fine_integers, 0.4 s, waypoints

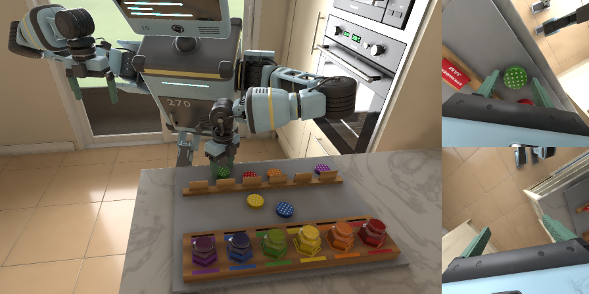R 360 -223 254, 0 0 -100, 0 100 0, 110. L 361 172 33, 1 0 -100, -85 53 -1, 66. Base. Camera 1033 298 608, -80 -16 -58, -19 98 0
36000,-22261,25429,-5,-31409,-2,11000,36092,17176,3282,-15168,27437,-50,6582,0,0,0

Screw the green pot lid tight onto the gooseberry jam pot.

36044,-22243,25448,-6,-31413,-6,11000,36091,17177,2482,-15158,27521,-43,3782,-14,13,1
